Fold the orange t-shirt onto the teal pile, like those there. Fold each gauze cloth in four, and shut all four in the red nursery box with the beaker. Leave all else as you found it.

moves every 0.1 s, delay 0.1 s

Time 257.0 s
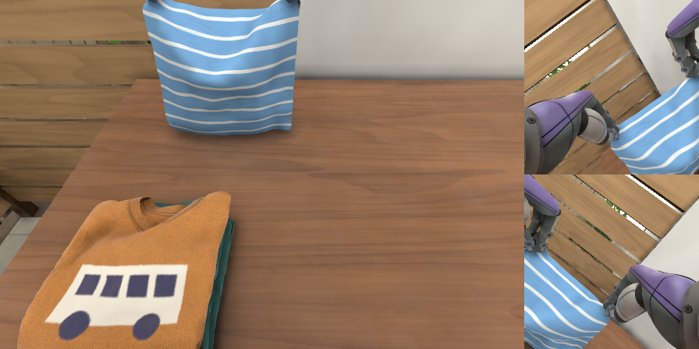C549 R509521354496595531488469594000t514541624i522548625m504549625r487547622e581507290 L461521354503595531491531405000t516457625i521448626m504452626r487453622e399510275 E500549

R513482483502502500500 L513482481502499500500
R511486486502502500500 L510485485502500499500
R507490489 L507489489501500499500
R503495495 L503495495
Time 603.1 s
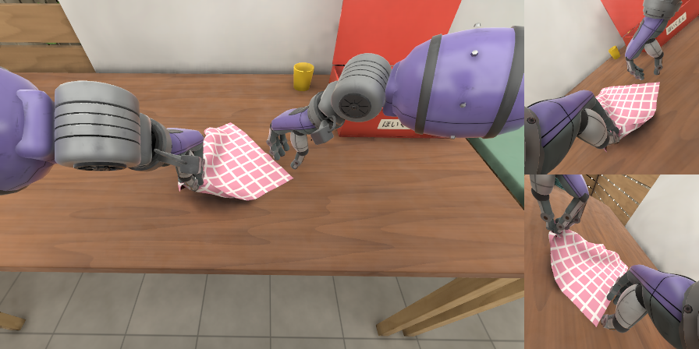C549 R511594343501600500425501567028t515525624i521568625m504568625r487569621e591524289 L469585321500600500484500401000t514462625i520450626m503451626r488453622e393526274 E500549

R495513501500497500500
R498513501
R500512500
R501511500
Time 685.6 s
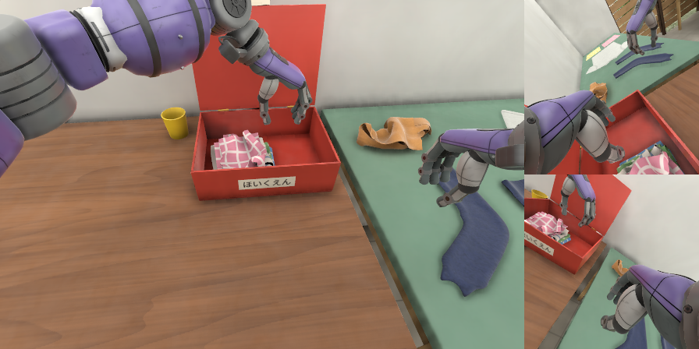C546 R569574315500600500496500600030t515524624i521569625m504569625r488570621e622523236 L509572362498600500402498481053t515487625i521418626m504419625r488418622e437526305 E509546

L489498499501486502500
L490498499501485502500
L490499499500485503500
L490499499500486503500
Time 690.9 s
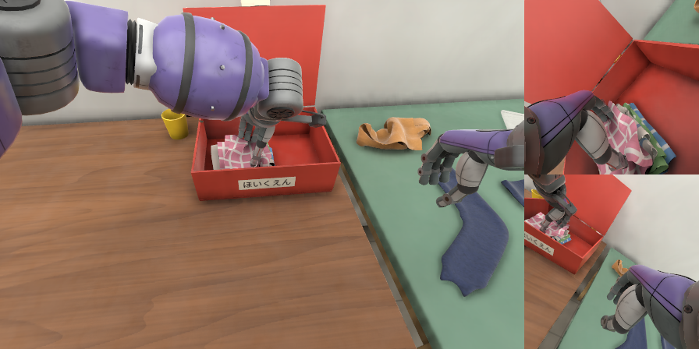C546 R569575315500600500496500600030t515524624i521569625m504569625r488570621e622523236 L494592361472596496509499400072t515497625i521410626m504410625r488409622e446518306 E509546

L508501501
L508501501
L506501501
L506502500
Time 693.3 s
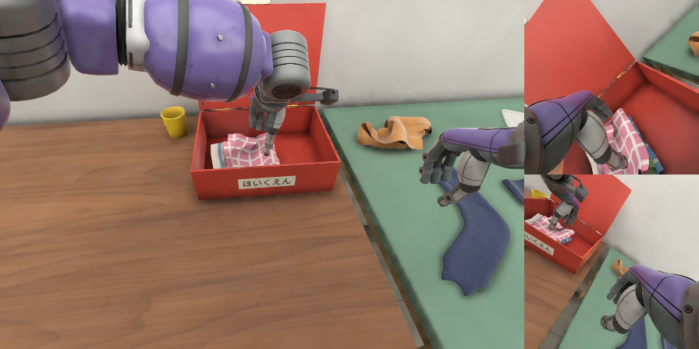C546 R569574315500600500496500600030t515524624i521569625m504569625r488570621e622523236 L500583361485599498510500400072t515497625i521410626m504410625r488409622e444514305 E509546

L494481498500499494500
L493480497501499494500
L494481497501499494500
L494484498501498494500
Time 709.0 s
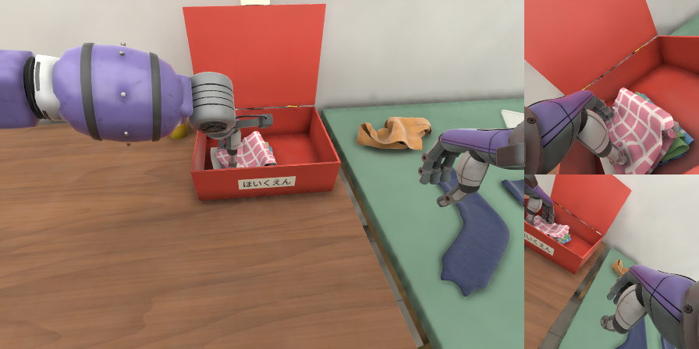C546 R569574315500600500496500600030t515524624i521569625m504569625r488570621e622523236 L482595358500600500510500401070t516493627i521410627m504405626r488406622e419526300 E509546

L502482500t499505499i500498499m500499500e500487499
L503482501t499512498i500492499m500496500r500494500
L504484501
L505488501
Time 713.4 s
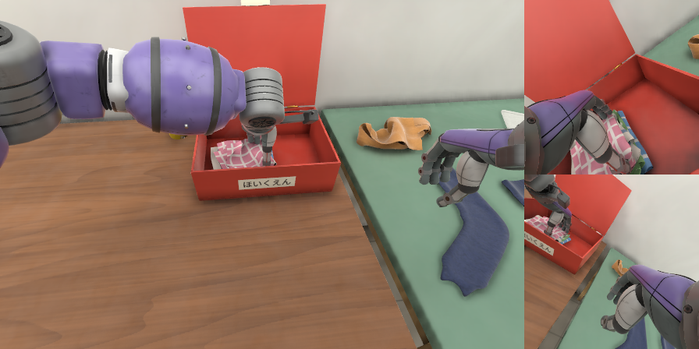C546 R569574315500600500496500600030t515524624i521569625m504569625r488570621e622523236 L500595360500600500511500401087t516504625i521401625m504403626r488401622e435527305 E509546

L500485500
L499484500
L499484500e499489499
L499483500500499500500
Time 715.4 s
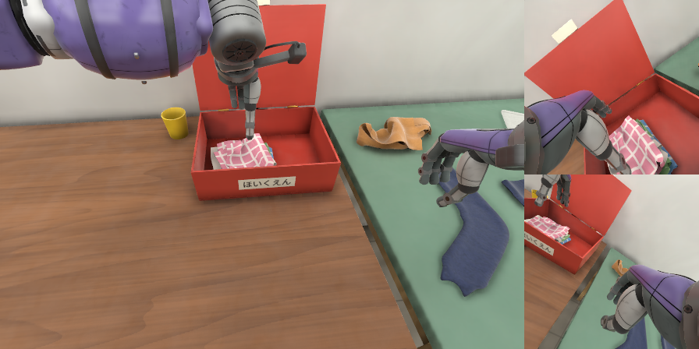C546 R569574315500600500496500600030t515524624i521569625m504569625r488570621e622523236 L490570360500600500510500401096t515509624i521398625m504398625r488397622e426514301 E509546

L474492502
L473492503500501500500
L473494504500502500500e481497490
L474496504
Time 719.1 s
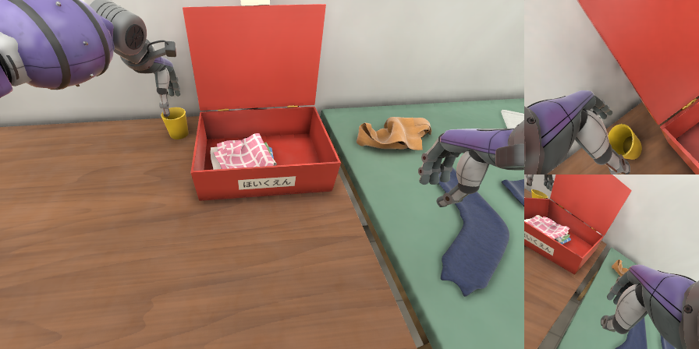C546 R569574315500600500496500600030t515524624i521569625m504569625r488570621e622523236 L439581394500600499504499400086t515504624i521403626m504403625r488402622e417527299 E509546

L499513501
L500513500
L500513500
L500513500
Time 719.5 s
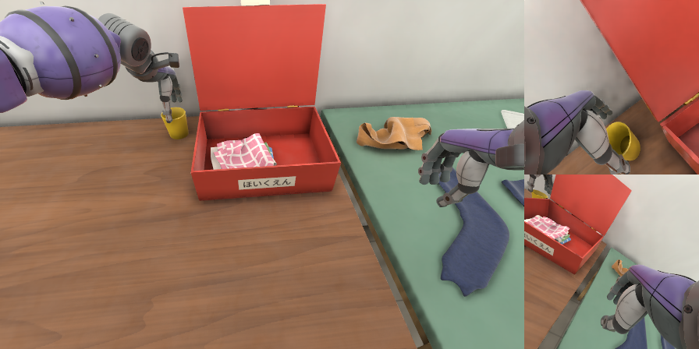C546 R569574315500600500496500600030t515524624i521569625m504569625r488570621e622523236 L439587395500600500504500400086t515504624i521403626m504403625r488402622e418530300 E509546

L500512500
L500513500
L500512500
L500511500
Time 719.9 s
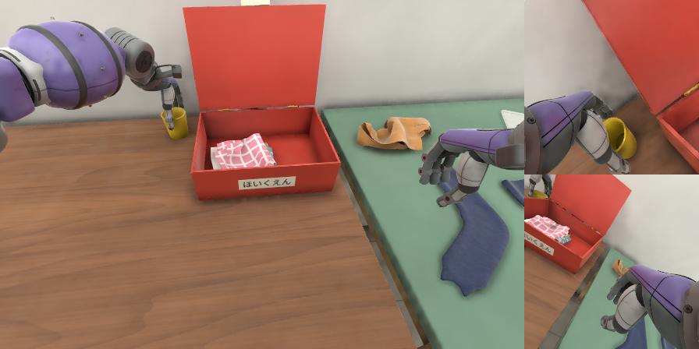C546 R569574315500600500496500600030t515524624i521569625m504569625r488570621e622523236 L439592395500600500504500400086t515504624i521403626m504403625r488402622e419532300 E509546

L500509500
L500507500
Le501497500
hold
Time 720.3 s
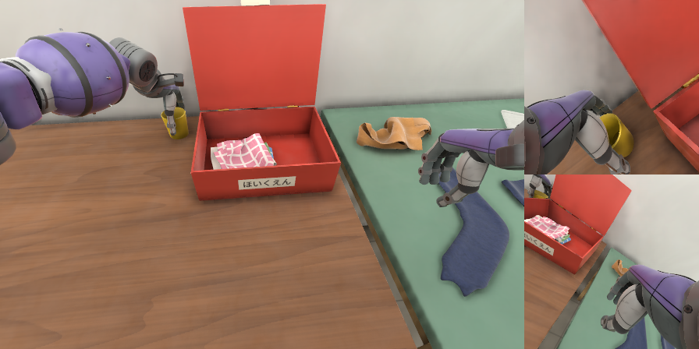C546 R569574315500600500496500600030t515524624i521569625m504569625r488570621e622523236 L439596395500600500504500400086t515504624i521403626m504403625r488402622e420534300 E509546

hold
hold
Lt500496500i500501500m500503500r500502500
Lt500494500i500504500m500505500r500504500
Lm500505500r500504500
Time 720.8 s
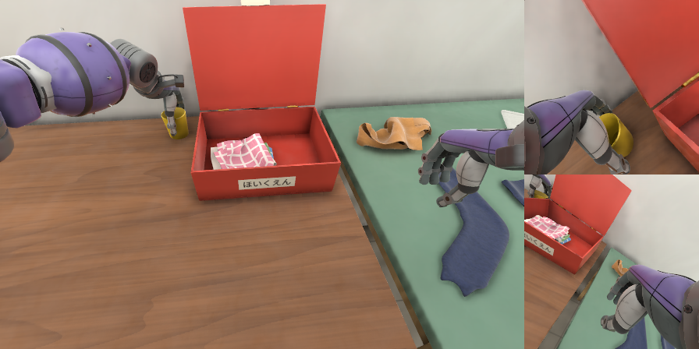C546 R569574315500600500496500600030t515524624i521569625m504569625r488570621e622523236 L439596395500600500504500400083t515502624i521403626m504404625r488403622e420533300 E509546

Lt500495500i500503500m500505500r500504500
Lt500495500i500503500m500505500r500504500
Lt500495500i500503500m500505500r500504500
Lt500495500i500503500m500505500r500504500
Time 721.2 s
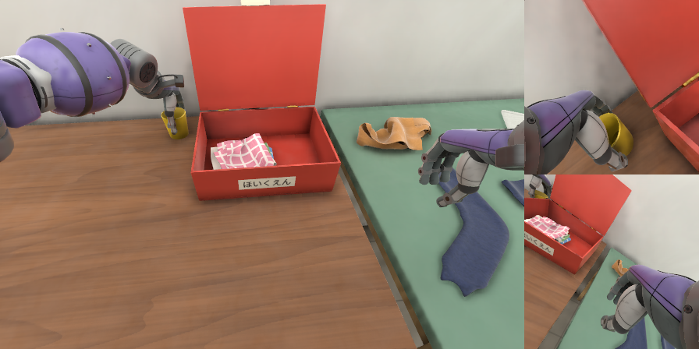C546 R569574315500600500496500600030t515524624i521569625m504569625r488570621e622523236 L439596395500600500504500400071t515495624i521408626m504410625r488408622e420534300 E509546

Lt500495500i500503500m500505500r500505500
Lt500495500i500503500m500505500r500505500
Lt500496500i500503500m500505500r500505500
Lt500496500i500503500m500505500r500505500
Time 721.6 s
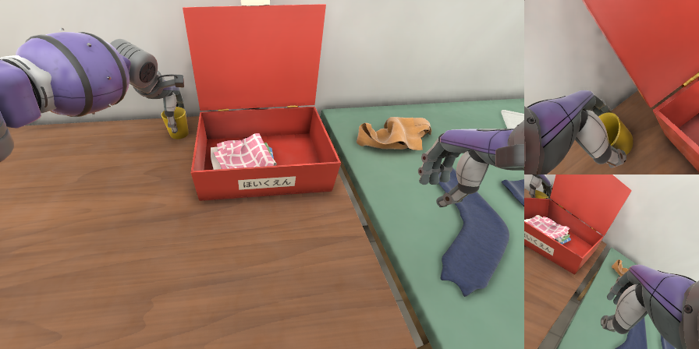C546 R569574315500600500496500600030t515524624i521569625m504569625r488570621e622523236 L439596395500600500504500400060t515490624i521412626m504416625r488414622e420534300 E509546

Lt500496500i500503500m500505500r500505500
Lt500501500i500503500m500501500r500505500
Li500503500r500505500
Li500503500m500499500r500505500
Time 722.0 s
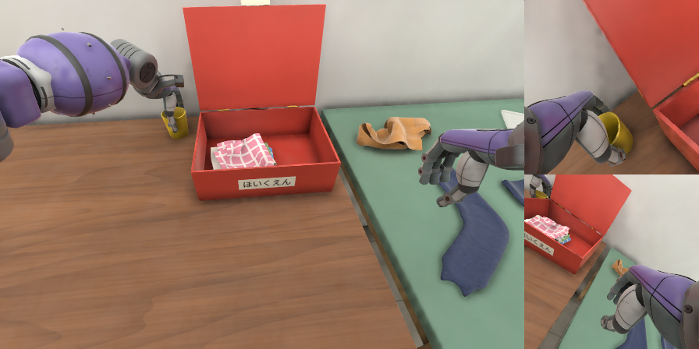C546 R569574315500600500496500600030t515524624i521569625m504569625r488570621e622523236 L439596395500600500504500400057t515489624i520415626m504419626r488420622e420534300 E509546

Li501504500r500505500
Li501504500r500505500
Li500504500r500505500
Li500505500r500505500
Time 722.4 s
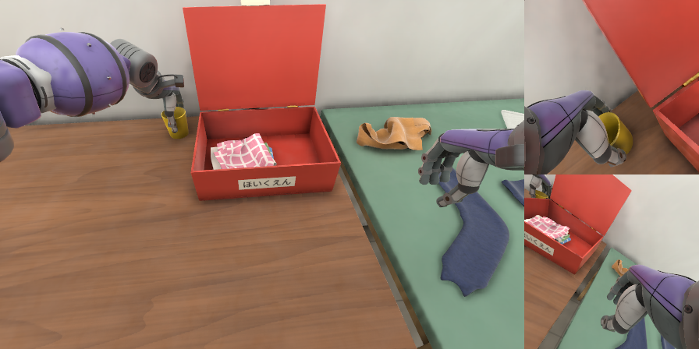C546 R569574315500600500496500600030t515524624i521569625m504569625r488570621e622523236 L439596395500600500504500400055t515490624i521420626m504418626r488426622e420534300 E509546

Li500505500r500505500
Lt500499500i500501500r500502500
Lt500492500i500502500m500502500r500496500
Lt501485499i500504499m500504499r500495500
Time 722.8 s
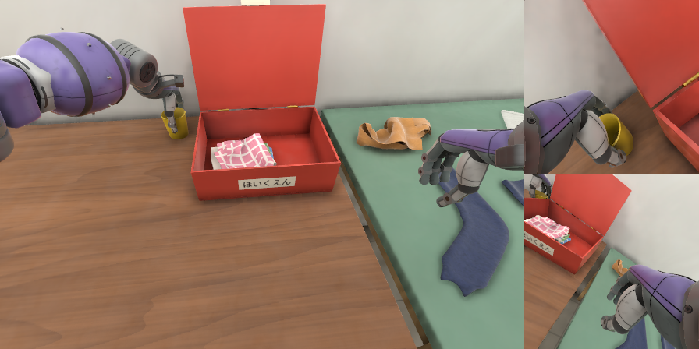C546 R569574315500600500496500600030t515524624i521569625m504569625r488570621e622523236 L439596395500600500504500400055t515491624i521422626m504418626r488430622e420534300 E509546

Lt501483499i500507499m500505499
Li499509498r500499500
Lt501485498i499512498m500506499r500503499
hold
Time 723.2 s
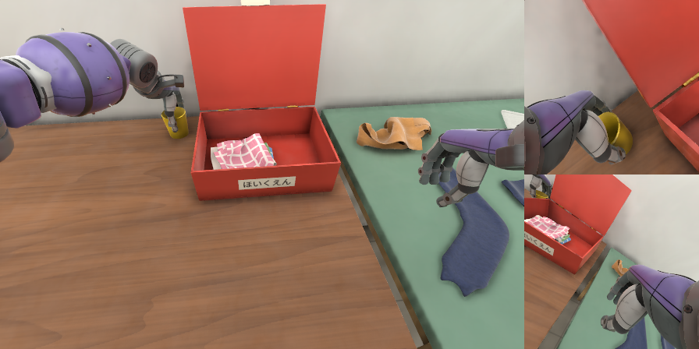C546 R569574315500600500496500600030t515524624i521569625m504569625r488570621e622523236 L439596395500600500504500400051t515487625i521421625m504420625r488425622e420534300 E509546

hold
Li500511499
hold
hold
hold
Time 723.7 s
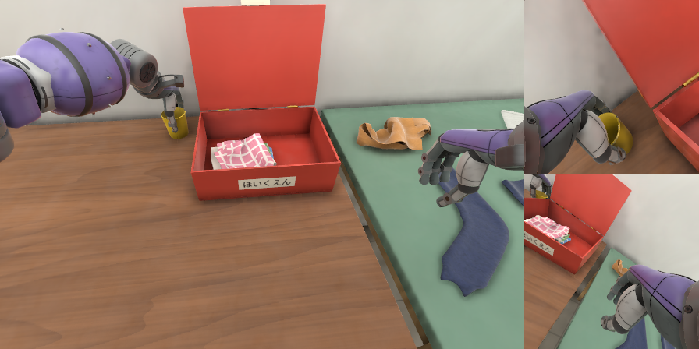C546 R569574315500600500496500600030t515524624i521569625m504569625r488570621e622523236 L439596395500600500504500400051t515487624i521422626m504421625r488427621e420534300 E509546

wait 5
L500498500
L500495500
L500492500
L500490500
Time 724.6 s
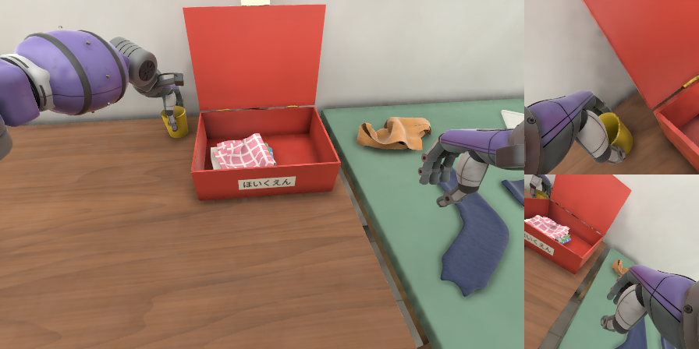C546 R569574315500600500496500600030t515524624i521569625m504569625r488570621e622523236 L439595395500600500504500400051t515487624i522422626m504421625r488427621e420533300 E509546

L500488500
L500484499
L500481497
L501479495
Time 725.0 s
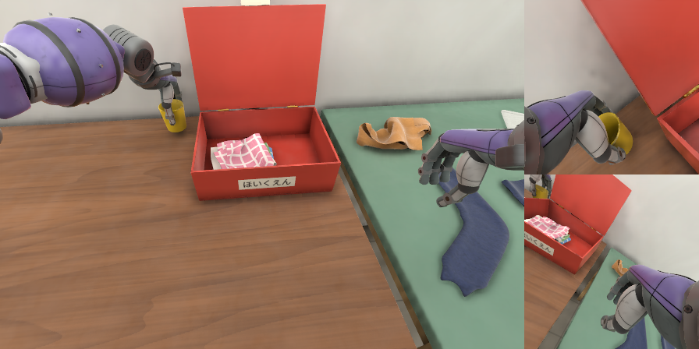C546 R569574315500600500496500600030t515524624i521569625m504569625r488570621e622523236 L439590395500600500504500400051t515487624i522422626m504421625r488427621e419531300 E509546

L501477495
L501477494
L501478493500501500500
L501481491
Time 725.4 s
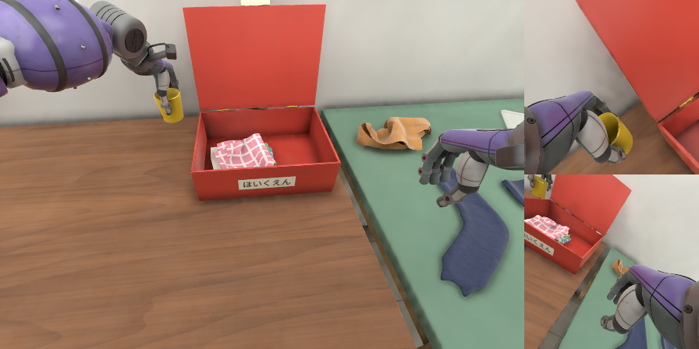C546 R569574315500600500496500600030t515524624i521569625m504569625r488570621e622523236 L440581393500600500504500400051t515487624i522422626m504421625r488427621e415526298 E509546

L503482489
L506482484e487487491
L510483480500501500500e486486491
L513483477
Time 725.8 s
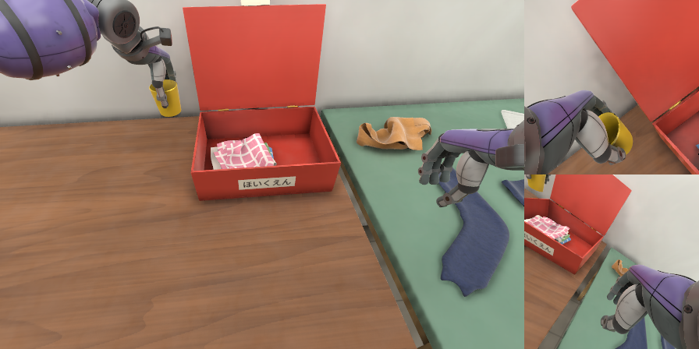C546 R569574315500600500496500600030t515524624i521569625m504569625r488570621e622523236 L442573387500600500503500400051t515487624i522422626m504421625r488427621e411522295 E509546

L516485476499502500500
L518487477
L519490481
L522493486500501500500
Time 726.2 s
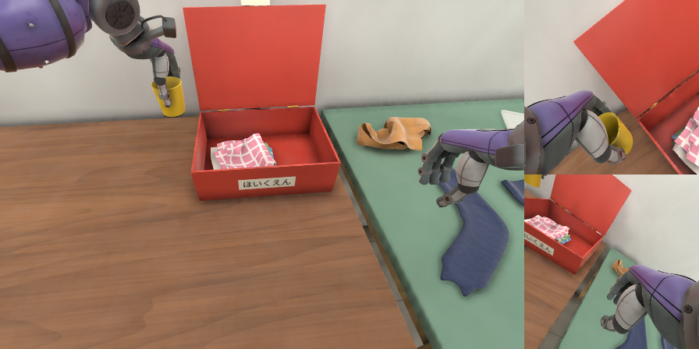C546 R569574315500600500496500600030t515524624i521569625m504569625r488570621e622523236 L448567378500600500501500400051t515487624i522422626m504421625r488427621e406518291 E509546

L523497490500502500500
L525499491
L526499492499502500500e511493506
L528498493
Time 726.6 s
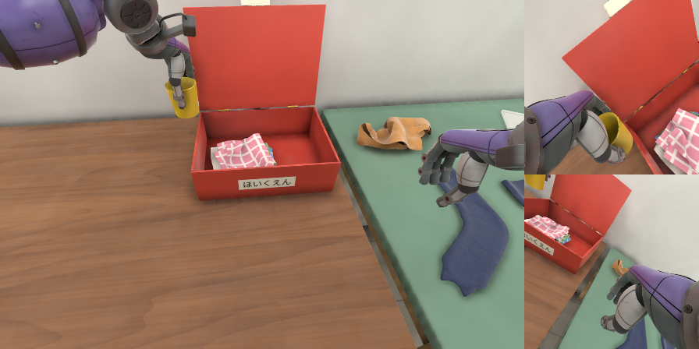C546 R569574315500600500496500600030t515524624i521569625m504569625r488570621e622523236 L457565374500600500500500400051t515487624i522422626m504421625r488427621e407517292 E509546

L530498492500502500500
L530499492
L530499492
L531499492500501500500
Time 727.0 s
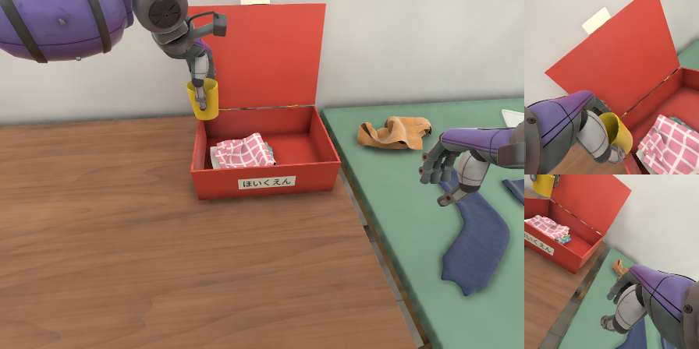C546 R569574315500600500496500600030t515524624i521569625m504569625r488570621e622523236 L470564370500600500497500400051t515487624i522422626m504421625r488427621e412514295 E509546

L531499492
L530500492500501500500e517495507
L531500492500502500500e518495507
L531500494e520495507
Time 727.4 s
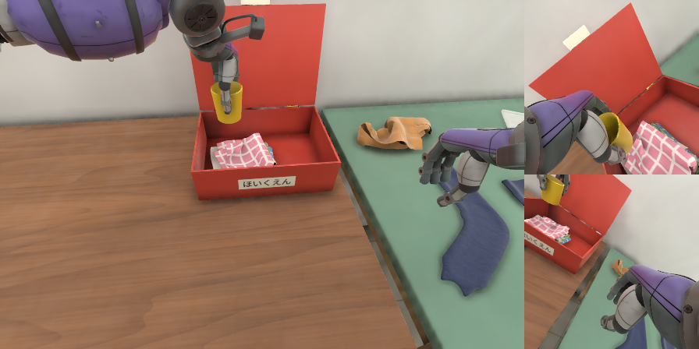C546 R569574315500600500496500600030t515524624i521569625m504569625r488570621e622523236 L482564367500600500496500400051t515487624i522422626m504421625r488427621e419513298 E509546

L531501495
L533501497500501499500
L537501498
L538503500500501500500
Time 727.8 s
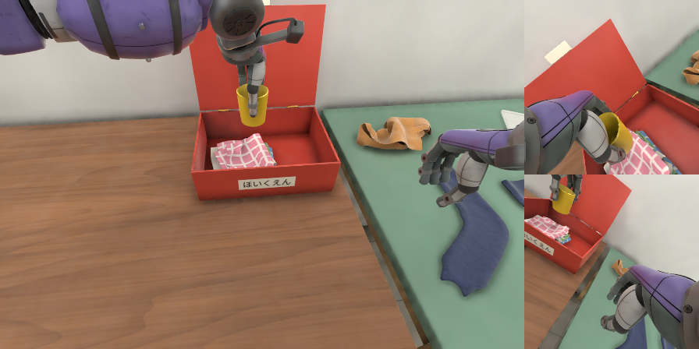C546 R569574315500600500496500600030t515524624i521569625m504569625r488570621e622523236 L497565365500600500494500400051t515487624i522422626m504421625r488427621e428512302 E509546

L537504502500502500500t500484498i498510498m501504499
L536505504e535501506
L533505504
L528505504501501500500
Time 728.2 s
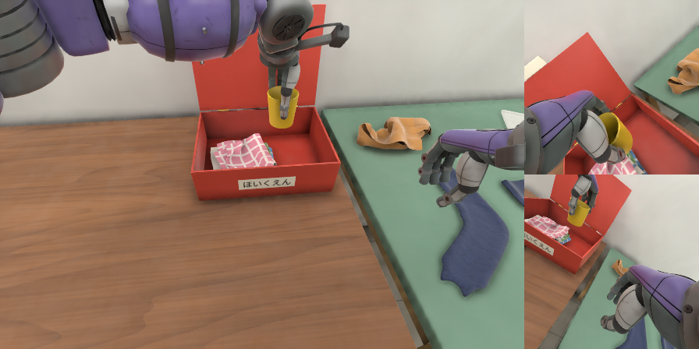C546 R569574315500600500496500600030t515524624i521569625m504569625r488570621e622523236 L512567367500600499492499400051t515487624i520422625m504420625r488427621e442514305 E509546

L522507503
L514508502
L508509501
L503511501
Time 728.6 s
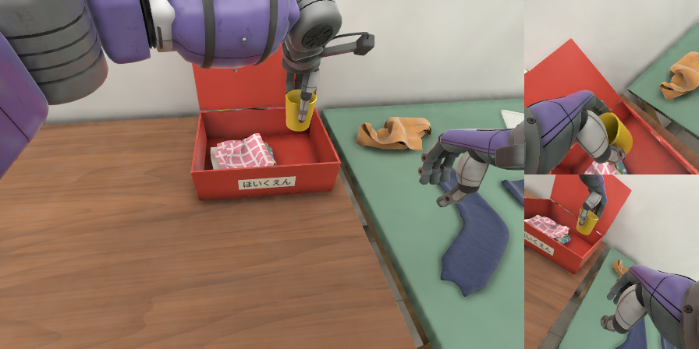C546 R569574315500600500496500600030t515524624i521569625m504569625r488570621e622523236 L520570368500600500492500400051t515487624i520422625m504420625r488427621e452516306 E509546

L501515500
L501519500
L501520500
L500517500
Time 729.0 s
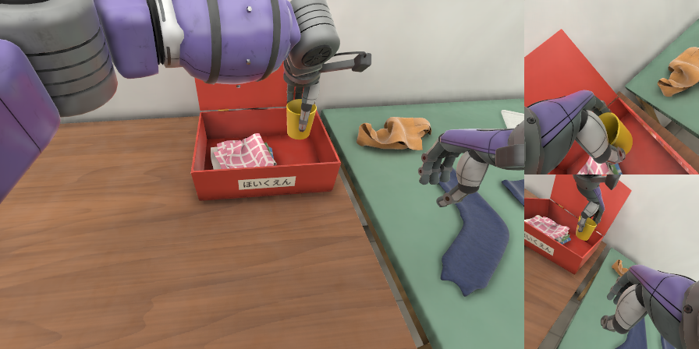C546 R569574315500600500496500600030t515524624i521569625m504569625r488570621e622523236 L521576368500600500491500400051t515487624i520422625m504420625r488427621e453519306 E509546

L500513500
L500506500
hold
hold
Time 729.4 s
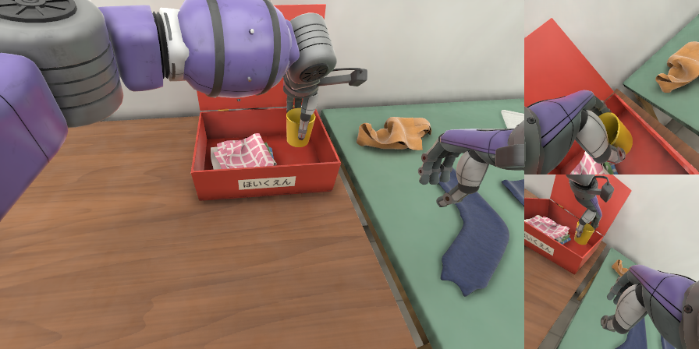C546 R569574315500600500496500600030t515524624i521569625m504569625r488570621e622523236 L521581368500600500491500400051t515487624i520422625m504420625r488427621e453522307 E509546

L499503500
L499507500e501499500
L500512500e502501500
L501513500e503506501
L500516500e502509501
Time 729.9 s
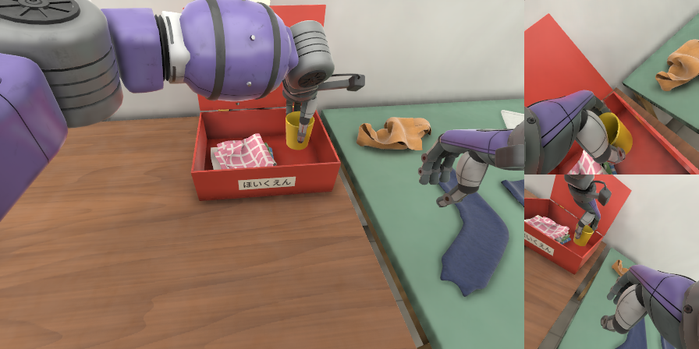C546 R569574315500600500496500600030t515524624i521569625m504569625r488570621e622523236 L521583368500600500491500400051t515487624i520422625m504420625r488427621e453522307 E509546

L500513501
L500513500
L500512499
L500510500
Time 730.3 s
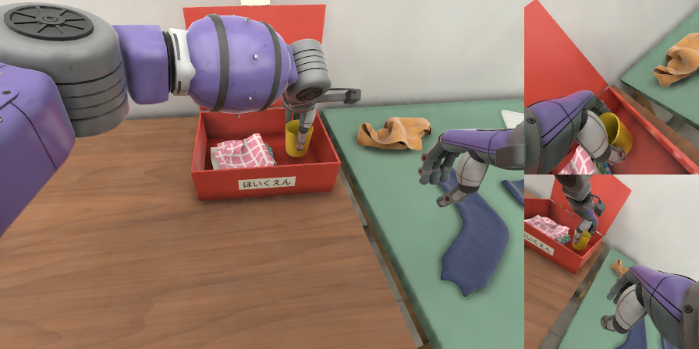C546 R569574315500600500496500600030t515524624i521569625m504569625r488570621e622523236 L521589368500600500491500400051t515487624i520422625m504420625r488427621e454526307 E509546

L500508500
L500507500
L500506500
L500505500
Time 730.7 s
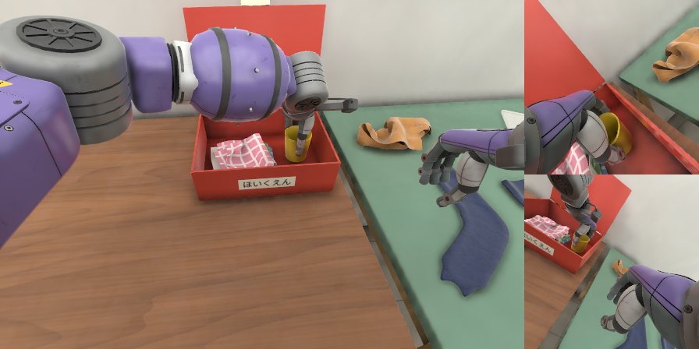C546 R569574315500600500496500600030t515524624i521569625m504569625r488570621e622523236 L521593368500600500491500400051t515487624i520422625m504420625r488427621e454528307 E509546

L500505500
L500504500
L500503500
L500502500
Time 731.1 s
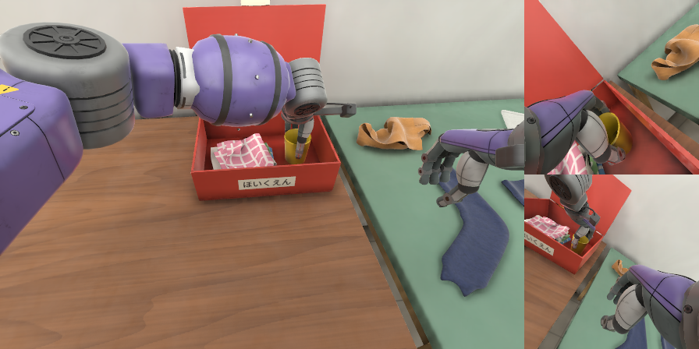C546 R569574315500600500496500600030t515524624i521569625m504569625r488570621e622523236 L521595368500600500491500400051t515487624i520422625m504420625r488427621e454529307 E509546

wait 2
Lt500492499i500505499m500502500
L500500500t501500500i500501500m500501500r500501500
Lt500501500i500499500m500499500r500499500
Lt500501500i500498500m500498500r500498500
Lt500502500i500498500m500497500r500497500
Lt500503500i500497500m500497500r500496500
Lt500507500i500491500m500492500r500487500
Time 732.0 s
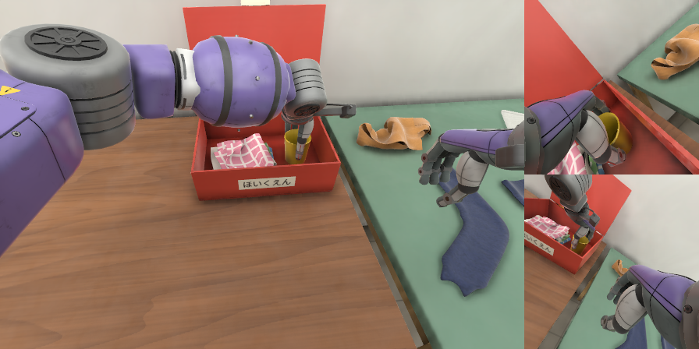C546 R569574315500600500496500600030t515524624i521569625m504569625r488570621e622523236 L521595368500600500491500400055t515489624i521420625m504418625r488426621e454529307 E509546

Lt500512500i500486500m500487500r500482501
Lm500489500r500483500
hold
Lt500502500
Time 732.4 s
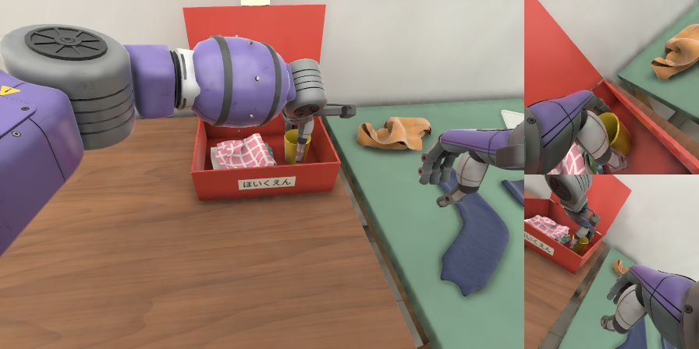C546 R569574315500600500496500600030t515524624i521569625m504569625r488570621e622523236 L521595368500600500491500400078t515500624i521407625m504406625r487408622e454529307 E509546

hold
hold
L500498500
L500496500
L500492500
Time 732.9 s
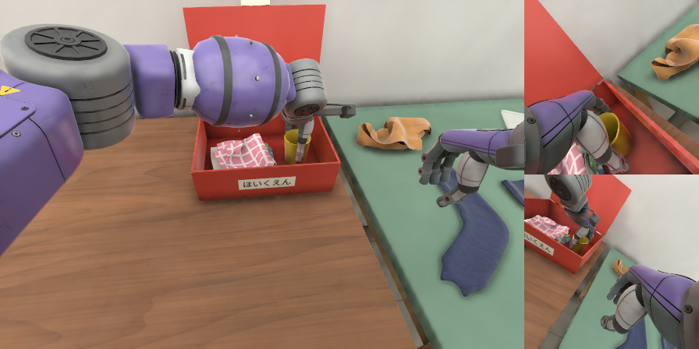C546 R569574315500600500496500600030t515524624i521569625m504569625r488570621e622523236 L521595368500600500491500400082t515502624i521405625m504405625r487405621e454529307 E509546

L500489500
L500487500
L500486500
L500485500
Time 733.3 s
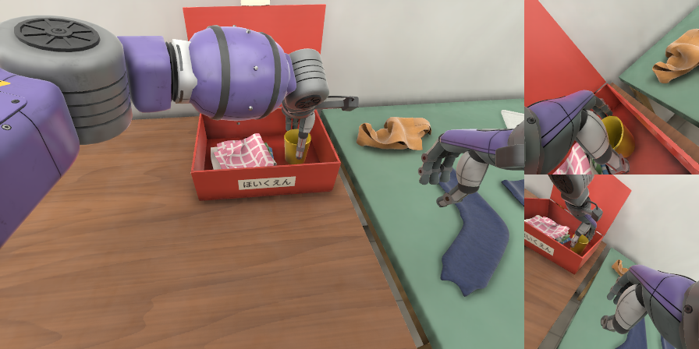C546 R569574315500600500496500600030t515524624i521569625m504569625r488570621e622523236 L521591368500600500491500400082t515502624i521405625m504405625r487405621e454527307 E509546

L500485500
L500484500e499488499
L499483500
L498482499
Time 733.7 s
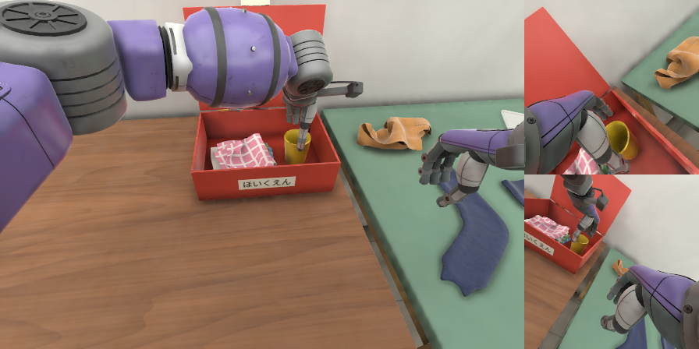C546 R569574315500600500496500600030t515524624i521569625m504569625r488570621e622523236 L521585368500600500491500400082t515502624i521405625m504405625r487405621e453524307 E509546

L496480498
L493479496
L490477494
L488478493
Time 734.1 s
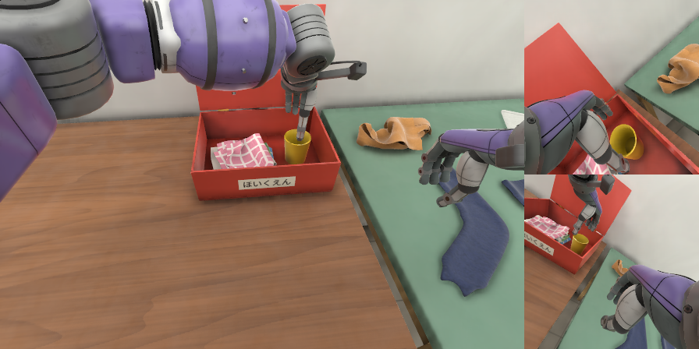C546 R569574315500600500496500600030t515524624i521569625m504569625r488570621e622523236 L520578367500600500491500400082t515502624i521405625m504405625r487405621e451519306 E509546

L486480493
L485484493
L484486493e482489496
L484489493e484489496
